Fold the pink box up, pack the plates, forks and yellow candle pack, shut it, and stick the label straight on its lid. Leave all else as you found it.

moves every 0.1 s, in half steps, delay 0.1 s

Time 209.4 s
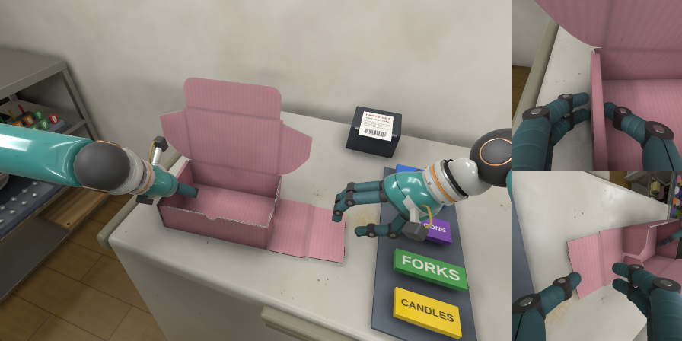C542 R540602331443579521425439526040t500471645i512528646m488528646e584566246 L458612362524580554594496465024t500520644i512478646m488480646e370560338

L502496494492500504500t500506502i500496501m500494501
R500502500 L502496492492500506500t500508500i500494500m500492500
R500506502 L502498492490498508500t500504500i500497500m500496500
R500508502 L504500492490498510500t500507500i500494500m500493500
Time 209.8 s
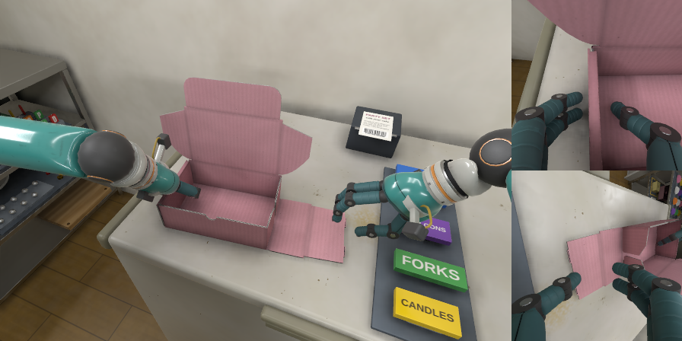C542 R540602331443579521425439526040t500471645i512528646m488528646e584566246 L459611361521584550594497465038t500528645i512473647m488473646e371559338

R500510502 L504500492490498510500t500504500i500496500m500496500
R498512504 L506498492490496510500t500506500i500494500m500494500
R498512504 L506498490490496512500
R500512504 L506498490488498512500t500506500i500494500m500494500
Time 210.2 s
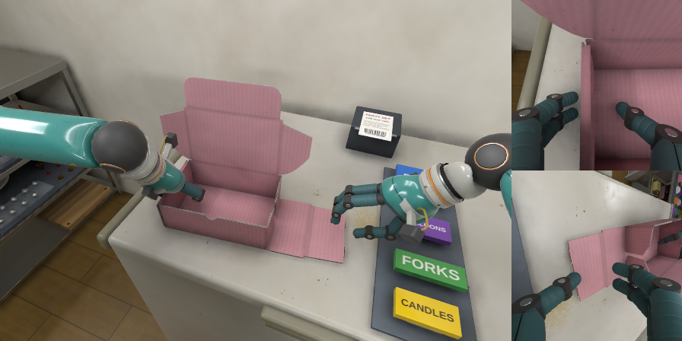C542 R540604332442579520425439526040t500471645i512528646m488528646e583567247 L460611359512590543595503468051t500535645i512467647m488467646e378557340

R500512504 L506500490488498510500t500504500i500496500m500496500
R498512504500498500500 L506498492490496510500t500505500i500494500m500494500
R500510504 L506500490490496512500i500496500m500496500
R500508502 L506506492492498510500t500503500i500496500m500496500
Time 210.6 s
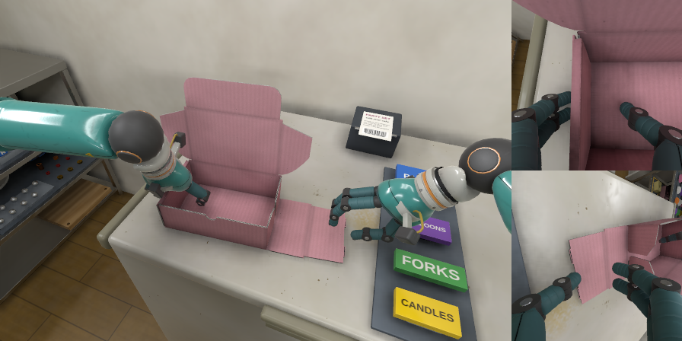C542 R540607333442579520425439526040t500471645i512528646m488528646e583568248 L461611357505593536595507470060t500539645i512462647m488462646e382557341

R500506502 L504514494494498506500t500502500
R498504500 L502522496496498504500
L500528498
R500500500 L498522500
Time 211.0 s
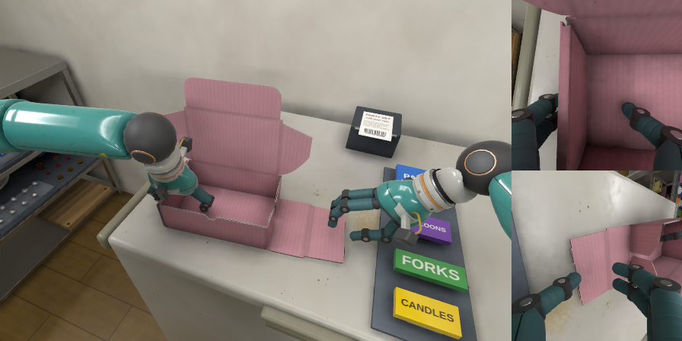C542 R540608333442579520425439526040t500471645i512528646m488528646e583569248 L462614355501595533595509471063t500540645i512459647m488459646e386558342

L496522502t500503501
hold
Lt500504502
Lt500505502
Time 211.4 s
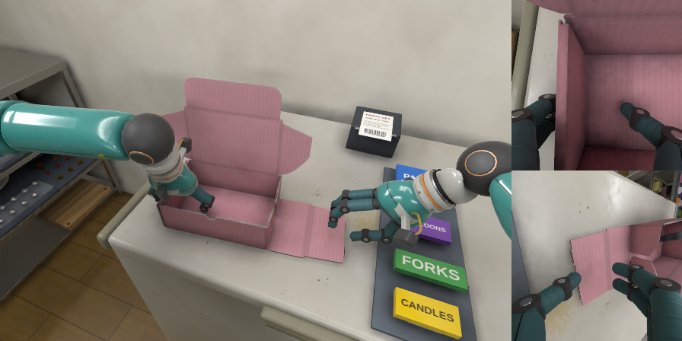C542 R540608333442579520425439526040t500471645i512528646m488528646e583569248 L462614355503595532595507470063t500539644i512459647m488459646e385558341

L496520500500500506500
Lt500506502
R502502504 Lt500507502
hold
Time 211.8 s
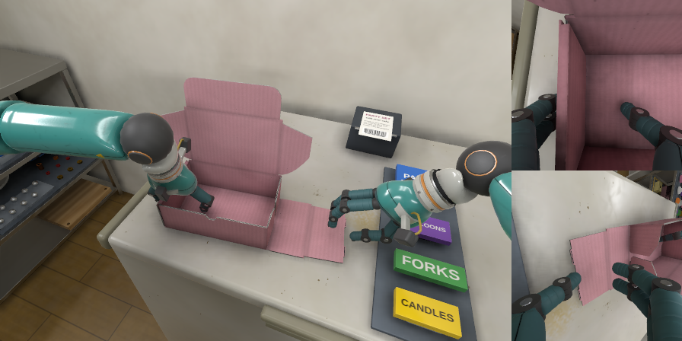C542 R540608333442579520425439526040t500471645i512528646m488528646e583569248 L462614355503595532595507470063t500539645i512459647m488459646e385558341

hold
Lt500508501
hold
R502504506500498500500 Lt500509501
R506512512500494500500
R507520516500490500500 Lt500509501
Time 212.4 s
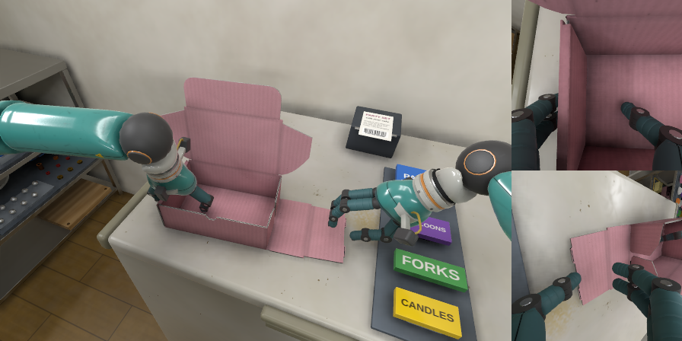C542 R540609334442579519424439524040t500471645i512528646m488528646e582570250 L462614355503595532595507470064t500540646i512459647m488459646e384558341

R507522518500490500500
R503520514500492500500 Lt500510501
R500518508
R494512506
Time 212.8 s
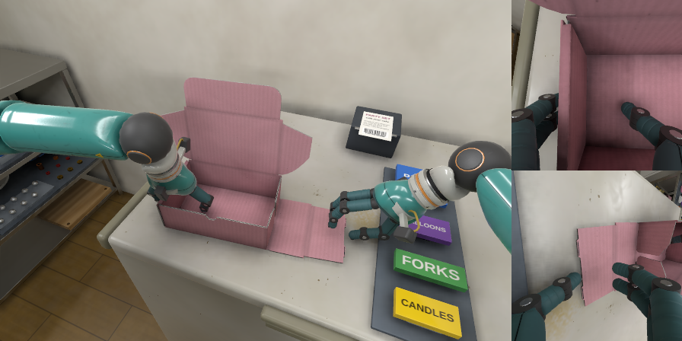C542 R541613336441579516423439519039t500472645i512528646m488528646e580572254 L462614355503595532595507470064t500541646i512459647m488459646e384558341

R490508504 Lt500511500
R486506505
R486506505t500498501
R488502504t500497501 L500522500
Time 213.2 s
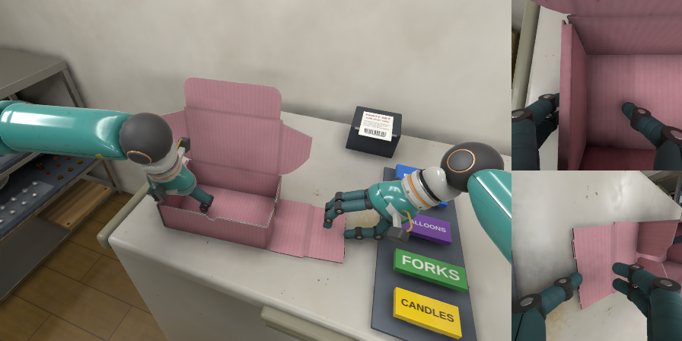C542 R539613337441579516423439520038t500473645i512528646m488528646e579573254 L461614355503595532595507470065t500541645i512459647m488459646e384558341

R488500504
R488496504t500498501 L500522500t500511501
R490492504t500499501
R492486502
